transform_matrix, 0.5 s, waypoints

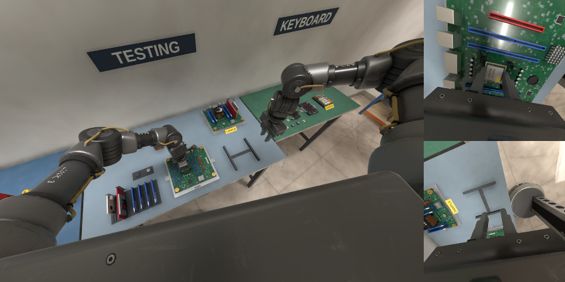R 442 -339 268, 0 0 -100, -99 -13 0, 28. L 471 77 41, 0 0 -100, -98 -20 0, 34. Base. Camera 118 -14 814, 53 -11 -84, -20 -98 0
right matrix: 0.129 -0.992 -0.002 0.442 -0.992 -0.129 0.003 -0.339 -0.003 0.002 -1.000 0.268; gripper: 0.028
left matrix: 0.202 -0.979 0.000 0.471 -0.979 -0.202 0.000 0.077 0.000 0.000 -1.000 0.041; gripper: 0.034
base: 0.000 0.000 0.000

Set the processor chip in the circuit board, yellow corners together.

left matrix: 0.211 -0.978 0.000 0.472 -0.978 -0.211 0.000 0.078 0.000 0.000 -1.000 0.051; gripper: 0.049
